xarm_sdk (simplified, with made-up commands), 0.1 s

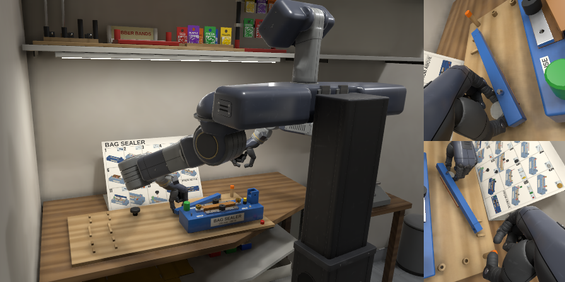R 545 -197 180, 0 0 -100, 70 71 0, 6, tips 17 32 107, 18 61 108, 7 43 74, -10 40 66, -21 39 59. L 586 81 31, -1 0 -100, -24 97 0, 12, tips 16 -27 124, 16 -64 125, 7 -44 71, -10 -40 63, -21 -39 57. Base. Camera -609 642 657, 83 -49 -25, -50 -86 3
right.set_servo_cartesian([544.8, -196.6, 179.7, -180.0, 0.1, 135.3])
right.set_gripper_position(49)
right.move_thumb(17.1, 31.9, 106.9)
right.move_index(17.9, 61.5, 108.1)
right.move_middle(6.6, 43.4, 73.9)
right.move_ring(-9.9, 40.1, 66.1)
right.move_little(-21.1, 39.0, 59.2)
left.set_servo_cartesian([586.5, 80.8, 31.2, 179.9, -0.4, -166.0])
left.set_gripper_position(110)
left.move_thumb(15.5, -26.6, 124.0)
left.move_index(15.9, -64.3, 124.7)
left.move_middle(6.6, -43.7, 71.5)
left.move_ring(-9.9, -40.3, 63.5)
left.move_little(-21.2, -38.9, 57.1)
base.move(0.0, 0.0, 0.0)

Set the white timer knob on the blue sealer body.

right.set_servo_cartesian([544.8, -196.4, 179.7, -179.9, 0.1, 135.3])
right.move_thumb(17.1, 32.0, 106.9)
right.move_index(17.9, 61.4, 108.1)
right.move_middle(5.7, 43.3, 73.7)
right.move_ring(-9.9, 40.1, 65.7)
right.move_little(-20.8, 39.0, 59.3)
left.set_servo_cartesian([588.2, 81.3, 32.4, 179.9, -0.4, -166.0])
left.set_gripper_position(0)
left.move_thumb(16.5, -42.1, 120.1)
left.move_index(17.9, -49.3, 120.8)
left.move_middle(6.6, -43.7, 68.5)
left.move_ring(-9.9, -40.3, 60.5)
left.move_little(-20.2, -39.9, 54.1)
base.move(-0.1, -0.1, 0.0)
